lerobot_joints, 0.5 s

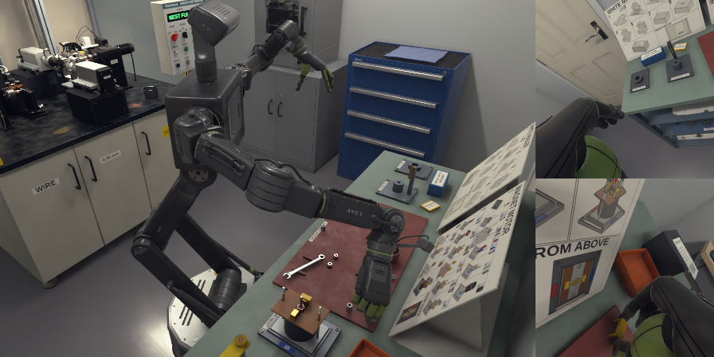R joints 92 45 -118 67 71 -89 115, 516 -469 28, -17 0 -98, -3 -100 0, 10, tips 15 28 124, 16 62 125, 6 44 71, -9 40 64, -21 39 57. L joints 81 82 -38 137 91 -98 52, 333 302 306, 0 0 -100, -100 0 0, 96, tips 15 12 123, 21 -106 124, 4 -106 125, -13 -107 122, -28 -104 102. Torso joints 435. Base. Camera 376 -1083 775, -13 84 -53, 99 15 -1
{"right_j1.pos": 91.5, "right_j2.pos": 45.3, "right_j3.pos": -118.4, "right_j4.pos": 67.0, "right_j5.pos": 71.3, "right_j6.pos": -89.1, "right_j7.pos": 114.6, "right_grip.pos": 10, "right_thumb_x.pos": 14.8, "right_thumb_y.pos": 28.3, "right_thumb_z.pos": 124.2, "right_index_x.pos": 15.6, "right_index_y.pos": 62.4, "right_index_z.pos": 125.3, "right_middle_x.pos": 5.9, "right_middle_y.pos": 44.1, "right_middle_z.pos": 71.5, "right_ring_x.pos": -9.4, "right_ring_y.pos": 40.3, "right_ring_z.pos": 63.6, "right_little_x.pos": -20.9, "right_little_y.pos": 38.8, "right_little_z.pos": 57.2, "left_j1.pos": 80.5, "left_j2.pos": 82.3, "left_j3.pos": -37.6, "left_j4.pos": 136.5, "left_j5.pos": 90.6, "left_j6.pos": -98.3, "left_j7.pos": 51.7, "left_grip.pos": 100, "left_thumb_x.pos": 15.0, "left_thumb_y.pos": 12.0, "left_thumb_z.pos": 123.1, "left_index_x.pos": 21.1, "left_index_y.pos": -105.7, "left_index_z.pos": 124.2, "left_middle_x.pos": 4.0, "left_middle_y.pos": -106.2, "left_middle_z.pos": 125.3, "left_ring_x.pos": -12.6, "left_ring_y.pos": -106.9, "left_ring_z.pos": 121.5, "left_little_x.pos": -28.2, "left_little_y.pos": -104.4, "left_little_z.pos": 102.2, "t1.pos": 435.5, "forward.pos": 0.0, "left.pos": 0.0, "turn_left.pos": 0.0}

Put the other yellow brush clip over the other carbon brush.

{"right_j1.pos": 93.1, "right_j2.pos": 46.2, "right_j3.pos": -117.9, "right_j4.pos": 68.4, "right_j5.pos": 71.2, "right_j6.pos": -90.8, "right_j7.pos": 114.1, "right_grip.pos": 0, "right_thumb_x.pos": 15.8, "right_thumb_y.pos": 41.7, "right_thumb_z.pos": 120.4, "right_index_x.pos": 17.5, "right_index_y.pos": 49.0, "right_index_z.pos": 121.2, "right_middle_x.pos": 5.9, "right_middle_y.pos": 44.2, "right_middle_z.pos": 66.8, "right_ring_x.pos": -10.4, "right_ring_y.pos": 40.3, "right_ring_z.pos": 58.9, "right_little_x.pos": -20.5, "right_little_y.pos": 39.6, "right_little_z.pos": 53.2, "left_j1.pos": 80.5, "left_j2.pos": 82.3, "left_j3.pos": -37.6, "left_j4.pos": 136.5, "left_j5.pos": 90.6, "left_j6.pos": -98.4, "left_j7.pos": 51.7, "left_grip.pos": 100, "left_thumb_x.pos": 15.0, "left_thumb_y.pos": 12.0, "left_thumb_z.pos": 123.1, "left_index_x.pos": 21.1, "left_index_y.pos": -105.6, "left_index_z.pos": 124.2, "left_middle_x.pos": 4.0, "left_middle_y.pos": -106.2, "left_middle_z.pos": 125.3, "left_ring_x.pos": -12.6, "left_ring_y.pos": -106.9, "left_ring_z.pos": 121.5, "left_little_x.pos": -28.2, "left_little_y.pos": -104.3, "left_little_z.pos": 102.2, "t1.pos": 435.5, "forward.pos": 0.1, "left.pos": 0.1, "turn_left.pos": 0.0}
